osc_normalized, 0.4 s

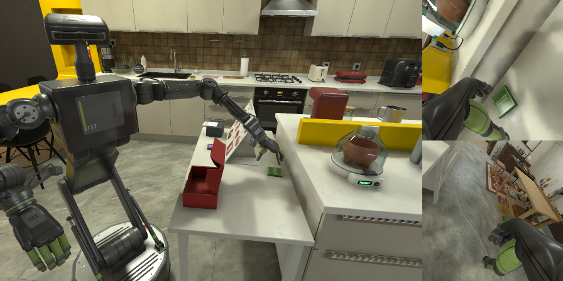R 402 -295 887, 0 0 -100, 98 19 0, 33, tips 15 23 124, 21 71 125, 4 71 125, -12 72 121, -27 74 109. L 518 605 822, -12 22 -97, -88 -47 1, 92, tips 15 7 125, 21 -101 126, 4 -101 125, -13 -101 122, -27 -98 106. Base. Camera 943 -332 1394, -59 68 -43, 75 67 2

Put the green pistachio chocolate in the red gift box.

[0.003, 0.001, -0.001, 0.000, 0.000, 0.000, 0.31, 0.000, 0.000, 0.000, 0.000, 0.000, 0.000, 0.000, 0.000, 0.000, 0.000, 0.000, 0.000, 0.000, 0.000, 0.000, 0.145, 0.140, -0.314, 0.011, 0.000, 0.001, -0.92, 0.000, 0.000, 0.000, 0.000, 0.000, 0.000, 0.000, 0.000, 0.000, 0.000, 0.000, 0.000, 0.000, 0.000, 0.000, 0.000, 0.000, 0.000]
